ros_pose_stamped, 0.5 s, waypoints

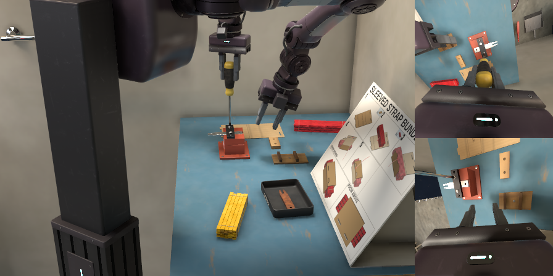R 463 -130 118, -1 37 -93, 53 -78 -32, 40. L 476 1 234, -1 0 -100, -19 98 1, 29. Base. Camera -843 -795 707, 76 51 -40, 55 -84 -2
right_pose: {position: {x: 0.4635, y: -0.1300, z: 0.1182}, orientation: {x: -0.943, y: -0.271, z: -0.048, w: 0.184}}
right_gripper: {position: 0.0401}
left_pose: {position: {x: 0.4764, y: 0.0014, z: 0.2335}, orientation: {x: 0.098, y: -0.995, z: -0.003, w: 0.002}}
left_gripper: {position: 0.0288}
base: {forward: 0.0000, left: 0.0000, turn_left: 0.000}

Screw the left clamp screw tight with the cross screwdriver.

right_pose: {position: {x: 0.4641, y: -0.1301, z: 0.1179}, orientation: {x: -0.943, y: -0.271, z: -0.048, w: 0.185}}
left_pose: {position: {x: 0.4764, y: 0.0014, z: 0.2315}, orientation: {x: -0.477, y: -0.879, z: 0.000, w: -0.002}}
left_gripper: {position: 0.0000}
base: {forward: 0.0002, left: 0.0002, turn_left: 0.000}
